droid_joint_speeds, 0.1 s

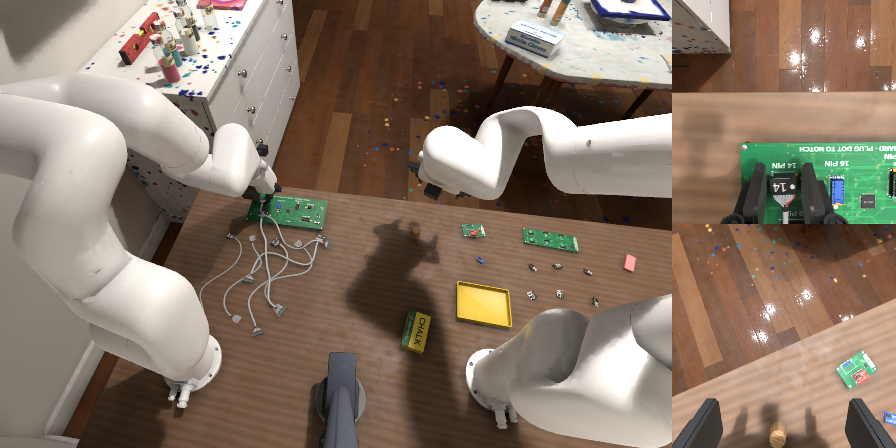R joints 59 -15 -36 147 -57 39 95, 470 -223 160, 44 -24 -87, -49 -87 0, 89. L joints 16 10 -5 145 -2 11 7, 505 246 49, 24 -3 -97, -10 -100 0, 28. Camera -89 4 796, 56 3 -83, 6 -100 0

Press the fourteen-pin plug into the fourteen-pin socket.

[0.00, 0.00, 0.00, 0.00, 0.00, 0.00, 0.00, 0.01, -0.03, -0.02, 0.03, -0.19, 0.06, 0.43, -0.06, 0.69]
